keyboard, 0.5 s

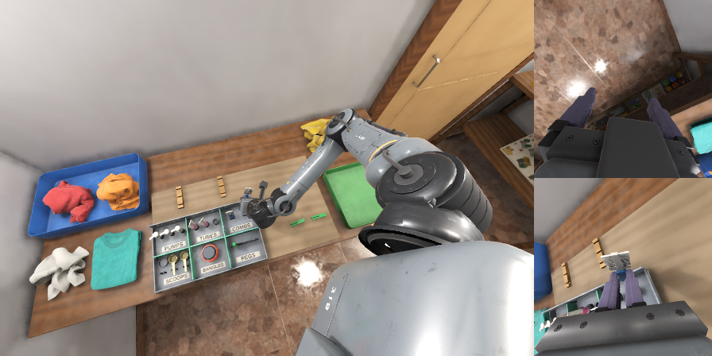R -85 808 285, -35 78 53, 93 37 6, 14. L -316 751 -344, 0 100 0, -87 0 49, 94. Base. Camera 930, 0 90 43, 100 0 0

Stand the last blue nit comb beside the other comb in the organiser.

R> a9 f27 s45 i17 q8 l17 x6
